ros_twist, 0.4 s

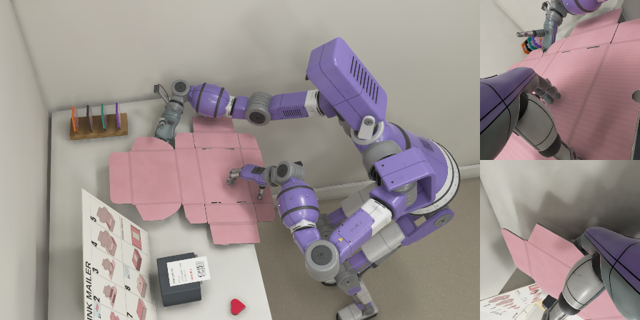R 712 -295 82, 35 88 32, 38 18 -91, 96, tips 15 -12 123, 21 106 124, 4 106 125, -13 107 122. L 463 -73 16, 24 -10 -97, -63 74 -23, 90, tips 15 6 124, 21 -99 125, 4 -99 126, -12 -100 122. Base. Camera 824 1065 1559, -18 -62 -76, -96 27 1

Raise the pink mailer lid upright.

right_twist: {linear: {x: 0.000, y: 0.002, z: 0.001}, angular: {x: 0.01, y: -0.01, z: 0.00}}
right_gripper: {position: 0.096}
right_thumb: {thumb_x: 0.000, thumb_y: 0.000, thumb_z: 0.000}
right_index: {index_x: 0.000, index_y: 0.000, index_z: 0.000}
right_middle: {middle_x: 0.000, middle_y: 0.000, middle_z: 0.000}
right_ring: {ring_x: 0.000, ring_y: 0.000, ring_z: 0.000}
left_twist: {linear: {x: 0.055, y: -0.007, z: 0.023}, angular: {x: 0.13, y: 0.33, z: -0.17}}
left_gripper: {position: 0.090}
left_thumb: {thumb_x: 0.000, thumb_y: 0.000, thumb_z: 0.000}
left_index: {index_x: 0.000, index_y: 0.000, index_z: 0.000}
left_middle: {middle_x: 0.000, middle_y: 0.000, middle_z: 0.000}
left_ring: {ring_x: 0.000, ring_y: 0.000, ring_z: 0.000}
cmd_vel: {linear: {x: 0.000, y: 0.000}, angular: {z: 0.000}}
